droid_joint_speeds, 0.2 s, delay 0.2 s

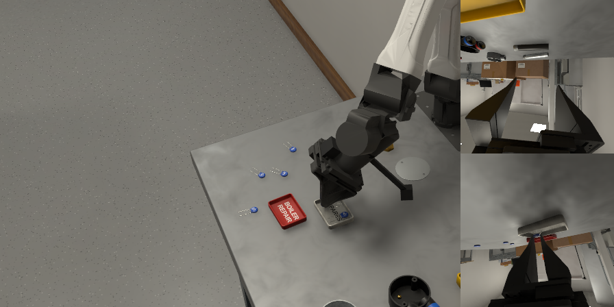R joints 33 1 135 11 124 40, 382 -177 22, 68 -22 -70, 30 95 -1, 13. L joints -18 -54 146 35 64 -28, 285 315 137, 82 -19 -55, 32 94 14, 75. Camera 685 635 960, -13 -73 -67, -94 30 -14

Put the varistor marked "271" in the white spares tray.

[0.00, 0.01, 0.01, -0.07, 0.01, 0.00, 0.63, 0.00, 0.00, 0.00, 0.00, 0.00, 0.00, 0.00]
